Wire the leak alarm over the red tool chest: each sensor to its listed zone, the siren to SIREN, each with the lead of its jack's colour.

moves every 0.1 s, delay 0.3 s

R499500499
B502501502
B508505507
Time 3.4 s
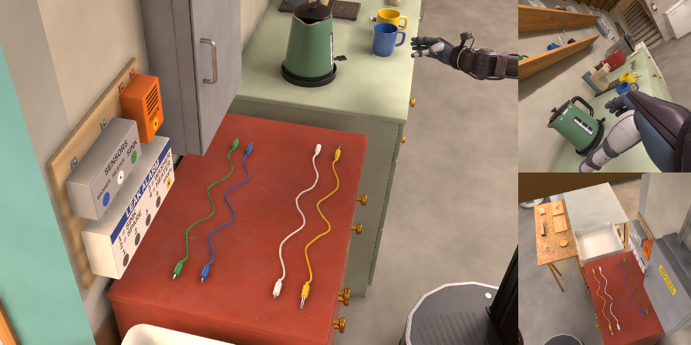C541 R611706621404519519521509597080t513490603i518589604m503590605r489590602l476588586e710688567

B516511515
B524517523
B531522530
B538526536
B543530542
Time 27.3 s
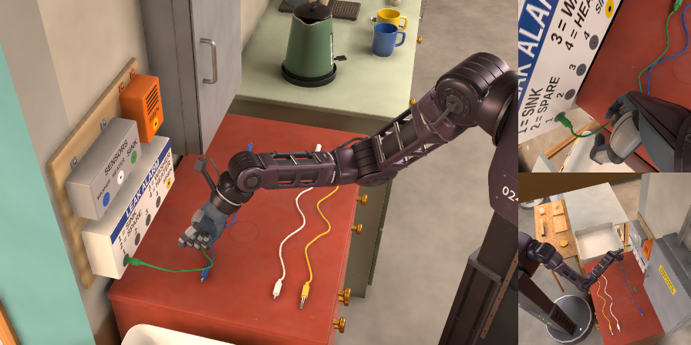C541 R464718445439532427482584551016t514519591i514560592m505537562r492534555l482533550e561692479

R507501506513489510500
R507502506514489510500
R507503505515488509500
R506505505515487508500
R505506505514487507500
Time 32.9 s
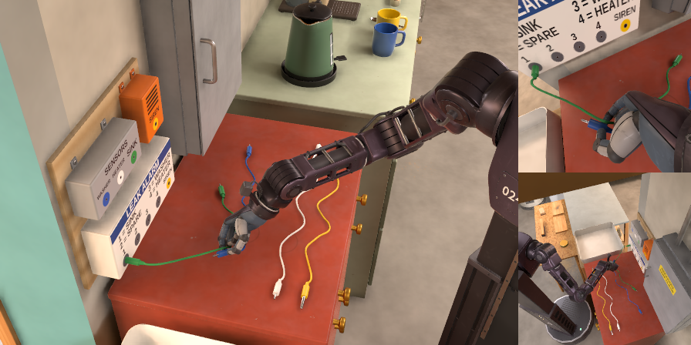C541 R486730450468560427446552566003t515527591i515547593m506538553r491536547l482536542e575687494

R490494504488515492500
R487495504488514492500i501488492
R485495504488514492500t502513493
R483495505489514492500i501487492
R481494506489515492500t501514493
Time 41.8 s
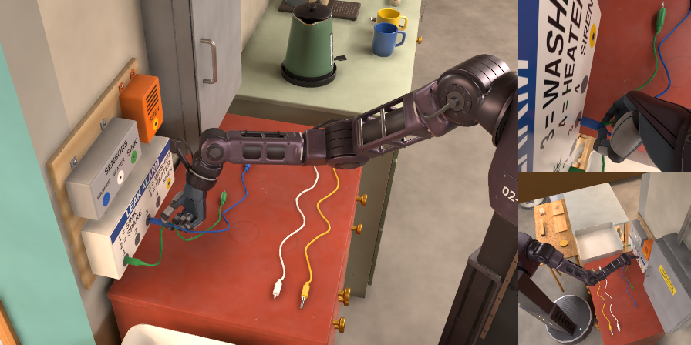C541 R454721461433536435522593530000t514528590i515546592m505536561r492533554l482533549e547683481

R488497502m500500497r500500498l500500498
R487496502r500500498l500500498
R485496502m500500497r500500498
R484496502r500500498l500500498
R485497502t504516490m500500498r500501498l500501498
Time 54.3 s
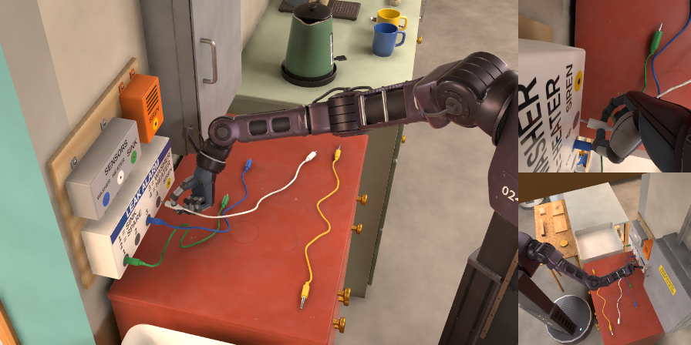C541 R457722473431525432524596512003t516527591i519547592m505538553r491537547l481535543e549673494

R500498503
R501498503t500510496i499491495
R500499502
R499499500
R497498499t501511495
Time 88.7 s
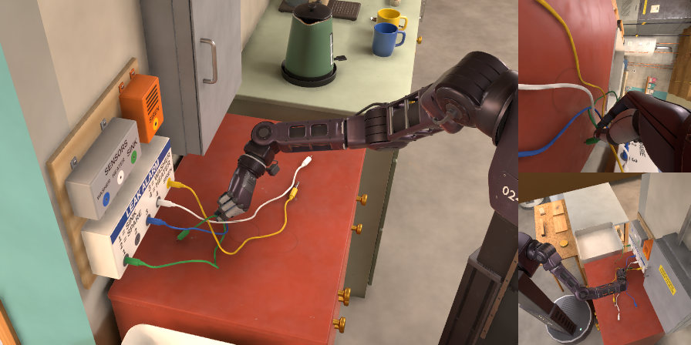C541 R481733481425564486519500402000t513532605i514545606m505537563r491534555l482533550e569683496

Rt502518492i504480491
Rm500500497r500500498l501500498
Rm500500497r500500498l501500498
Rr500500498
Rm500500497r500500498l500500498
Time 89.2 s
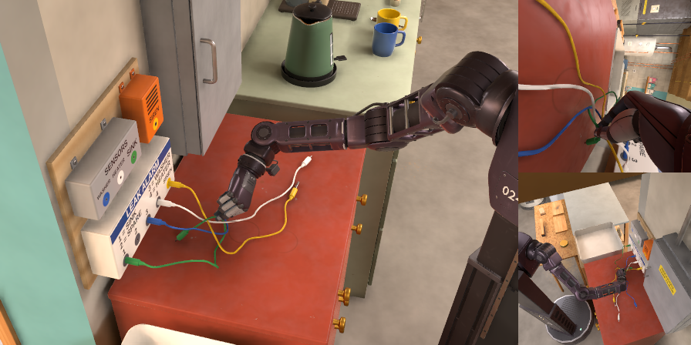C541 R481733481425564486519500402000t513534605i514543605m505537560r492534553l482533549e569683496

Rr500500498l500500498
Rm500500498r500500498
R502496499500501500500m500500498r500500498l500500498
R504490500500504500500m500500498r500501498
R506484500500509500500m500500498l500501498
R509478500500513500500m500501498r500501499e527495512
R510476500500517500500r500501499
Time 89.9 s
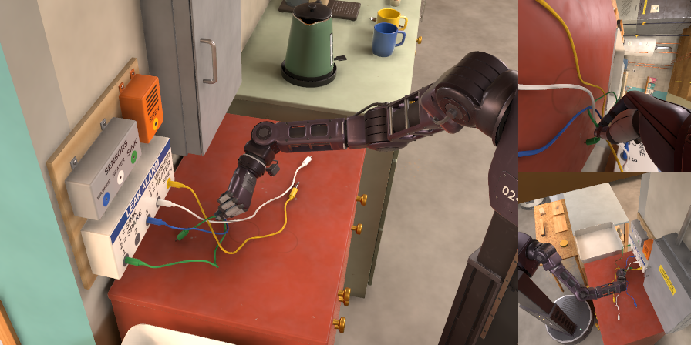C541 R481732481425565486518500402000t513534605i514543605m505537555r492533550l482533545e569683496

R510479500500520500500l500501499
R507484500500521500500
R506487500500521500500r500501499
R505489500500521500500
R504491500500521501500e516511488
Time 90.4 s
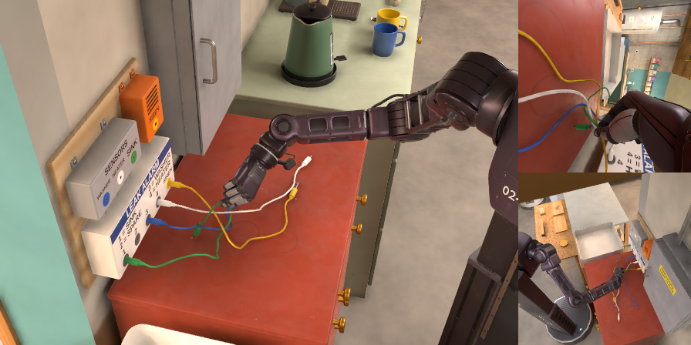C541 R485723482424565504495500400000t514534605i514542605m505538553r492535548l482534543e582681501

R504491500500521501500e514522476
R503492501500521500500e511528467
R503492502500522500500e506530461
R501494502500522500500e501528459
R500495503500522500500e496526457
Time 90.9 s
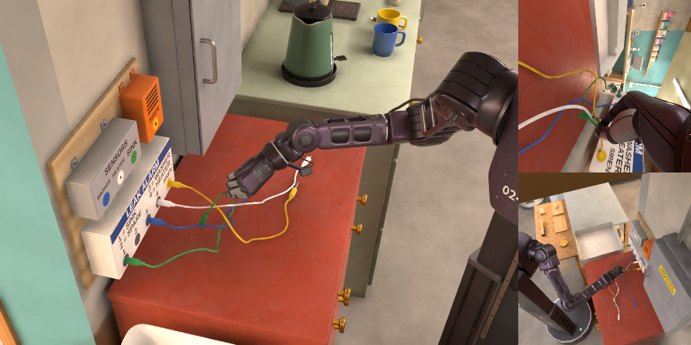C541 R487717484430564530460500408000t514534605i514542605m505538553r492536547l482535542e592684498

R499496504500521499500e491522457
R499497504500521499500
R498498504500521500500
R496499505501521500500
R495499506500521499500
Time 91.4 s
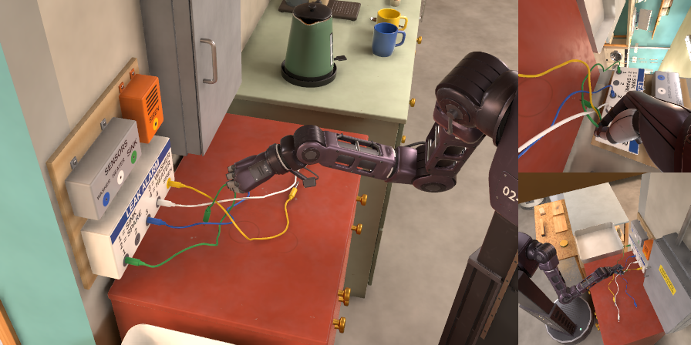C541 R488714486446565553430499429000t514534605i514542605m505538553r492536547l482535542e592697478

R495500507500521499500
R494501507500521500500
R494502507500521500500
R494501507500521500500
R495500506500519499500
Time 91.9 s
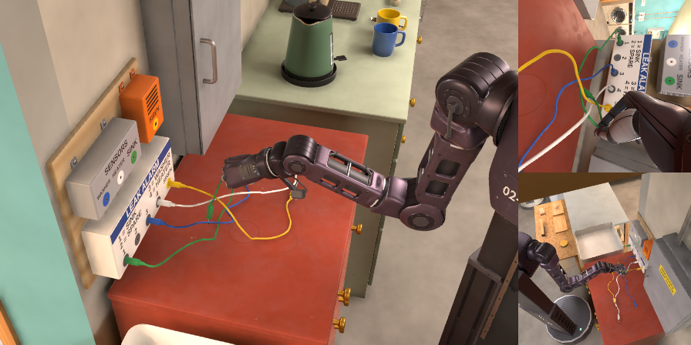C541 R487714490469566568409500459000t514534605i514542605m505538553r492536547l482535542e583703458

R496500505500516499500
R497500504500512500500i503483493
R498500504500509500500
R499499502500506500500
hold
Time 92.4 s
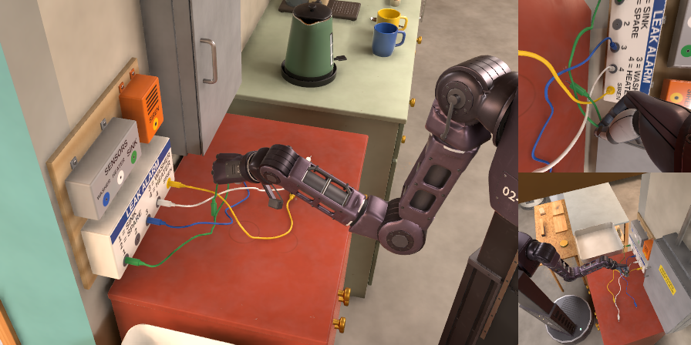C541 R485715494493567574400500491000t514534605i514542605m505538553r492536547l482535542e571702444

hold
hold
R501500500
R500495499501499500500
R500485496501495500500
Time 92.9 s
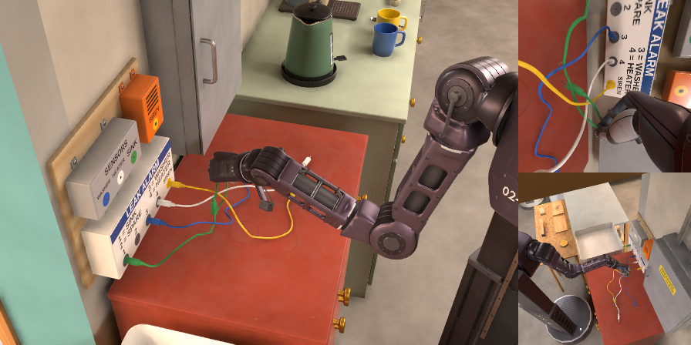C541 R484715495500567574400501500000t514534605i515542605m505538553r492536547l482535542e567701441

R500473492502491500500
R500463490503487501500
R499459488503486501500
R498461488503487501500
R497467489503490500500e491498508
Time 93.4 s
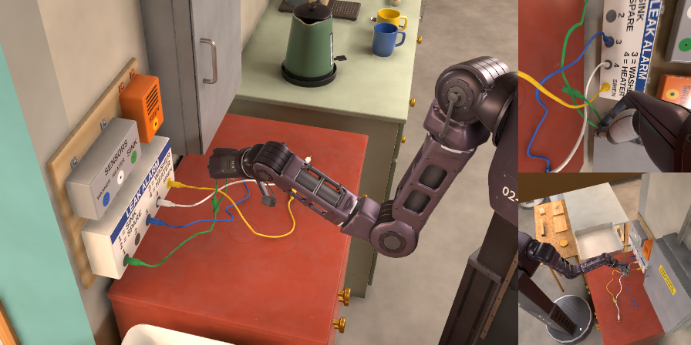C541 R484710494496566575400501494000t514534605i515542605m505538553r492536547l482535542e568702442

R498474491503493500500
R499483493501496500500
hold
hold
hold
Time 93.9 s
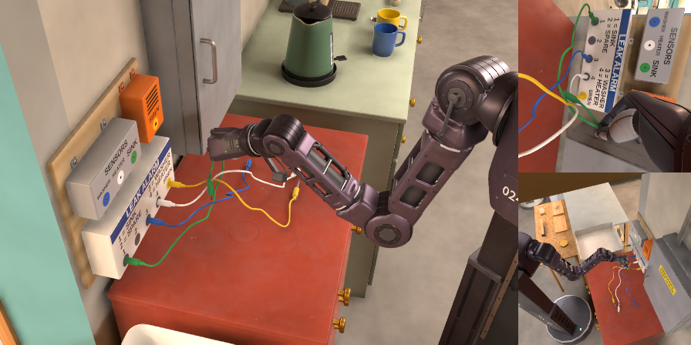C541 R482693489480562576403501474000t514534605i515542605m505538553r492536547l482535542e565701448

hold
hold
hold
hold
hold
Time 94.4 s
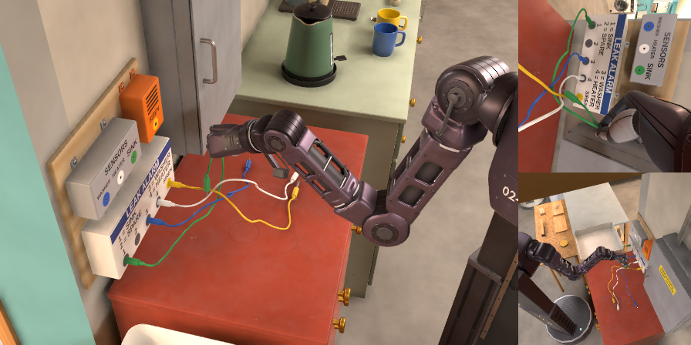C541 R482691488479562576404500473000t514534605i515541605m505538553r492536547l482535542e564701448

hold
hold
hold
hold
hold
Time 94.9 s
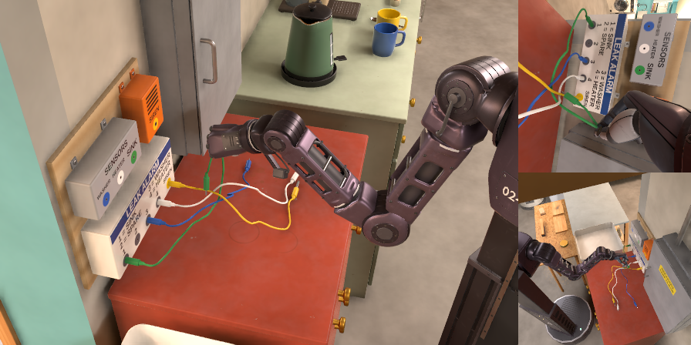C541 R482691488479562576404500473000t513533605i515541605m505538553r492536547l482535542e564701448

R501499499501499500500
R502499497500496500500
R503498495500492500500
R504498493500487500500
R505498491500483500500
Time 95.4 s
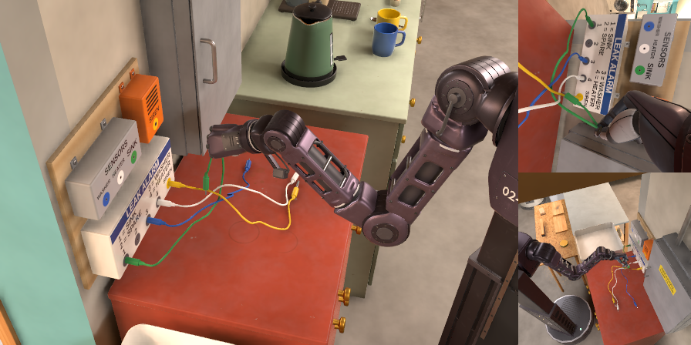C541 R482691488479562576404501473000t513533605i515541605m505538553r492536547l482535542e565701448

R506499490499481500500e518500534
R507498489499480500500e519498539
R507499489499479499500
R506498489499479499500e516493537
R505499487499479499500e518487546
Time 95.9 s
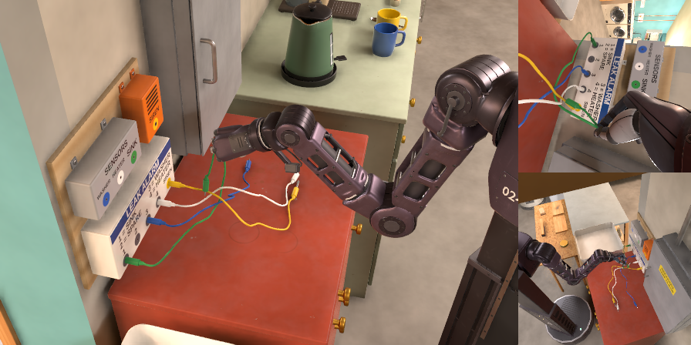C541 R483690484463562569412501452000t513533605i515541605m505538553r492536547l482535542e570702457

R505499484499479500500e518482550
R505501480499479500500e514484540
R504502476499479499500e507488525
R502503468499479499500
R500504460499479500500
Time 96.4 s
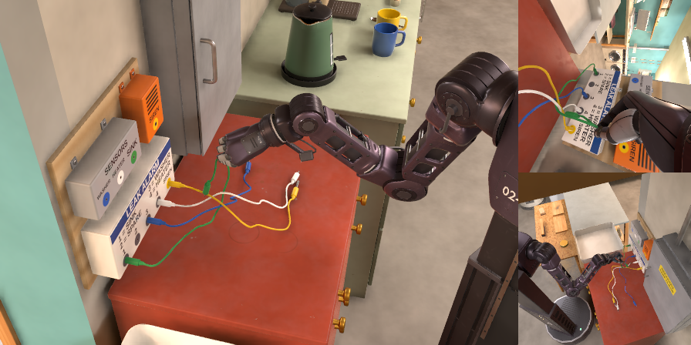C541 R485690478442563551435501424000t513533605i515541605m505538552r492536547l482535542e579697478

R498508451499480500500
R497511446500481500500
R497518445500484500500e488506487
R498525448500486500500e492509483
R499531460499491500500e500509481
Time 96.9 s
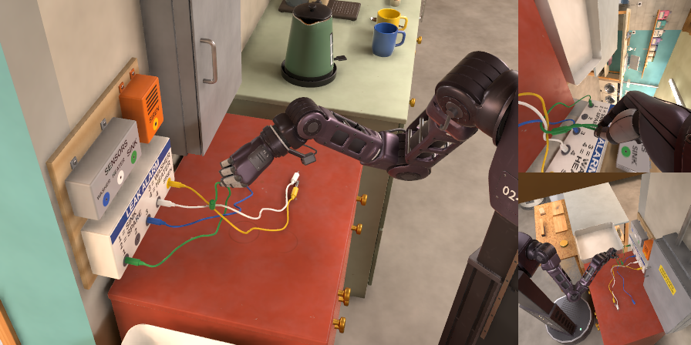C541 R486692461428564527465500406000t513533605i515541605m505538552r492536547l482535542e580693485

R499534472
R500531483
R501523489
R501512494
hold
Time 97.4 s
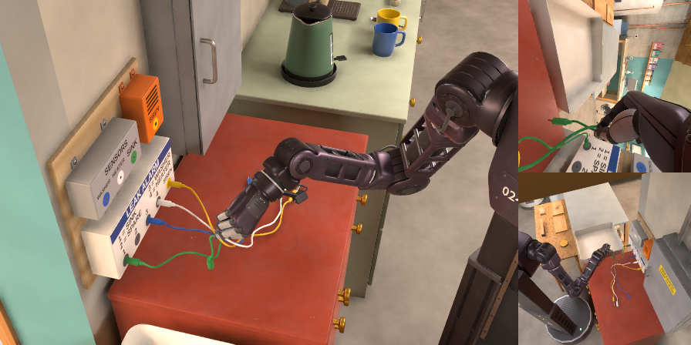C541 R484705439425564512484500401000t513533605i515541605m505538552r492536547l482535542e578697477

hold
hold
hold
hold
hold
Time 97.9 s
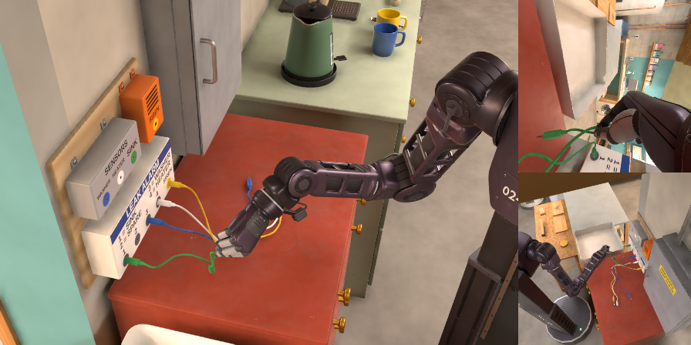C541 R484712436424564512484500401000t513534605i515541605m505538552r492536547l482535542e580698475

hold
hold
hold
R501501499
R503509497
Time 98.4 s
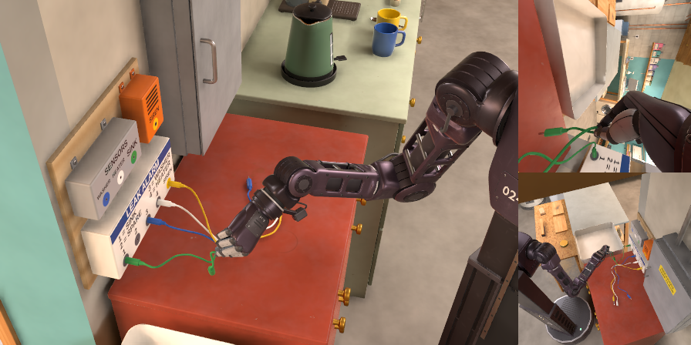C541 R484711436424564512484500401000t513534605i515541605m505538552r492536547l482535542e580698475

R506517496
R513523494500501499500
R520526493500501498500
R525526492500502497500e523502498
R527524492500502496500e521498506
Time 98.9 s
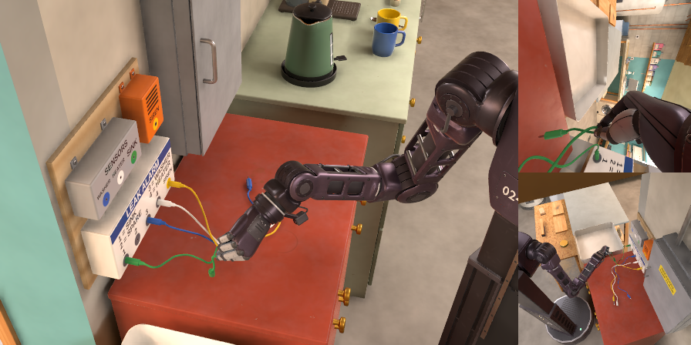C541 R485715435424564512484500401000t513534605i515541605m505538552r492536547l482535542e581699474

R526524493499503496500e518495511
R525525494499503496500e515494512
R522526495499503496500e512494511
R520525495499503497500e511496506
R516520496500503498500e508497504
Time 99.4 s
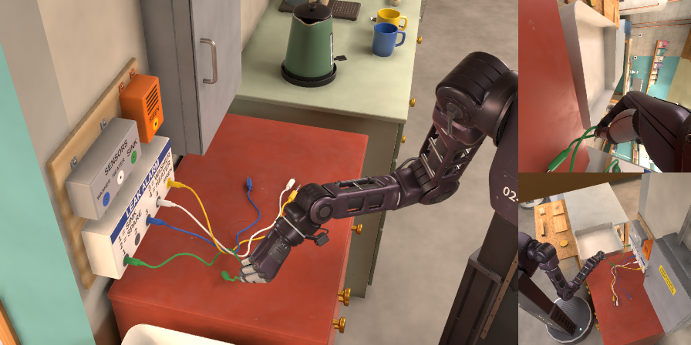C541 R497727432428568514481500402000t513534605i515541605m505538552r492536547l482535542e592699475

R512514497500502498500e505498504
R506508498e501499504
hold
hold
hold
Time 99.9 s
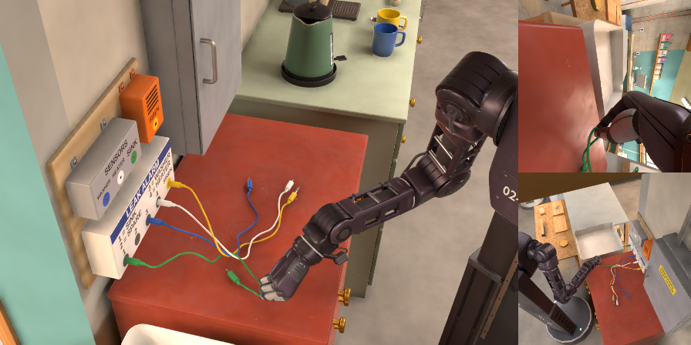C541 R506738431432572517476500403000t513534605i515541605m505538552r492536547l482535542e597697478

hold
hold
hold
hold
Rt501515494i502487494m500500501r499500501l500500501
